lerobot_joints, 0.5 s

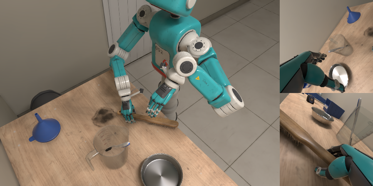R joints 43 18 -66 97 47 -52 28, 301 83 15, -23 30 -93, 73 69 4, 29, tips 10 11 82, 14 50 83, 3 51 83, -8 51 80, -17 53 74. L joints 65 67 -22 127 75 -106 44, 309 222 260, 0 0 -100, -100 0 0, 63, tips 10 8 81, 14 -69 82, 3 -70 83, -8 -70 80, -19 -69 68. Torso joints 419. Camera 603 502 814, -39 -50 -77, -78 62 0
{"right_j1.pos": 42.9, "right_j2.pos": 18.5, "right_j3.pos": -66.4, "right_j4.pos": 96.7, "right_j5.pos": 46.5, "right_j6.pos": -52.4, "right_j7.pos": 27.7, "right_grip.pos": 46, "right_thumb_x.pos": 9.9, "right_thumb_y.pos": 11.3, "right_thumb_z.pos": 82.3, "right_index_x.pos": 13.6, "right_index_y.pos": 50.1, "right_index_z.pos": 83.1, "right_middle_x.pos": 2.8, "right_middle_y.pos": 50.6, "right_middle_z.pos": 83.0, "right_ring_x.pos": -8.0, "right_ring_y.pos": 50.9, "right_ring_z.pos": 80.2, "right_little_x.pos": -17.4, "right_little_y.pos": 52.7, "right_little_z.pos": 73.6, "left_j1.pos": 64.6, "left_j2.pos": 66.8, "left_j3.pos": -21.9, "left_j4.pos": 126.6, "left_j5.pos": 75.0, "left_j6.pos": -105.6, "left_j7.pos": 43.8, "left_grip.pos": 100, "left_thumb_x.pos": 9.9, "left_thumb_y.pos": 7.6, "left_thumb_z.pos": 81.3, "left_index_x.pos": 13.9, "left_index_y.pos": -69.4, "left_index_z.pos": 82.1, "left_middle_x.pos": 2.6, "left_middle_y.pos": -69.8, "left_middle_z.pos": 82.7, "left_ring_x.pos": -8.3, "left_ring_y.pos": -70.2, "left_ring_z.pos": 80.2, "left_little_x.pos": -18.6, "left_little_y.pos": -68.7, "left_little_z.pos": 67.6, "t1.pos": 419.3}

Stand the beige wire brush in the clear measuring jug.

{"right_j1.pos": 42.9, "right_j2.pos": 18.5, "right_j3.pos": -66.4, "right_j4.pos": 96.7, "right_j5.pos": 46.5, "right_j6.pos": -52.4, "right_j7.pos": 27.7, "right_grip.pos": 17, "right_thumb_x.pos": 9.9, "right_thumb_y.pos": 20.0, "right_thumb_z.pos": 82.3, "right_index_x.pos": 13.6, "right_index_y.pos": 39.6, "right_index_z.pos": 83.1, "right_middle_x.pos": 2.8, "right_middle_y.pos": 39.2, "right_middle_z.pos": 83.1, "right_ring_x.pos": -8.0, "right_ring_y.pos": 41.5, "right_ring_z.pos": 80.2, "right_little_x.pos": -18.3, "right_little_y.pos": 59.1, "right_little_z.pos": 71.7, "left_j1.pos": 64.6, "left_j2.pos": 66.8, "left_j3.pos": -21.9, "left_j4.pos": 126.6, "left_j5.pos": 75.0, "left_j6.pos": -105.6, "left_j7.pos": 43.7, "left_grip.pos": 100, "left_thumb_x.pos": 9.9, "left_thumb_y.pos": 7.6, "left_thumb_z.pos": 81.3, "left_index_x.pos": 13.9, "left_index_y.pos": -69.4, "left_index_z.pos": 82.1, "left_middle_x.pos": 2.6, "left_middle_y.pos": -69.8, "left_middle_z.pos": 82.7, "left_ring_x.pos": -8.3, "left_ring_y.pos": -70.2, "left_ring_z.pos": 80.2, "left_little_x.pos": -18.6, "left_little_y.pos": -68.7, "left_little_z.pos": 67.6, "t1.pos": 419.3}
